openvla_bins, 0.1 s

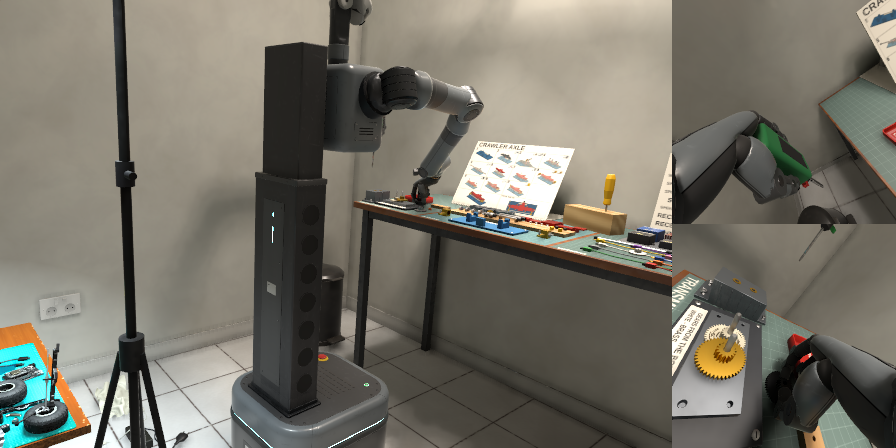R 338 -79 2032, -7 96 28, -21 -29 93, 2, tips 17 31 107, 25 56 109, 6 45 63, -14 43 57. L 179 -403 2227, -5 98 21, -70 11 -71, 36, tips 16 -18 123, 26 -70 124, 6 -70 125, -16 -87 121. Base. Camera 1135, 5 -98 -21

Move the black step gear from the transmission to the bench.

128 128 128 128 128 128 11 128 127 128 128 129 128 128 128 128 128 127 128 128 128 128 128 128 128 55 128 128 128 128 128 128 128 128 128 128 128 128 128 128 128
